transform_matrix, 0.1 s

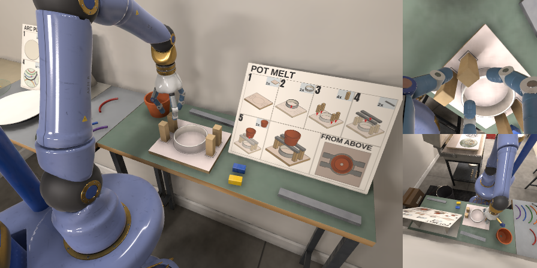R 380 282 109, 1 0 -100, 76 -65 0, 52, tips 0 -34 146, 29 17 146, -30 17 146. Base. Camera 131 -397 606, 36 67 -65, 87 -49 -3
matrix: 0.647 0.763 0.006 0.380 0.763 -0.647 0.000 0.282 0.004 0.005 -1.000 0.109; gripper: 0.052; thumb: 0.000 -0.034 0.146; index: 0.029 0.017 0.146; middle: -0.030 0.017 0.146
base: 0.000 0.000 0.000

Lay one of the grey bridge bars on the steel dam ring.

matrix: 0.603 0.798 -0.001 0.393 0.798 -0.603 -0.003 0.255 -0.003 0.001 -1.000 0.137; gripper: 0.056; thumb: 0.000 -0.035 0.146; index: 0.030 0.018 0.146; middle: -0.031 0.018 0.146
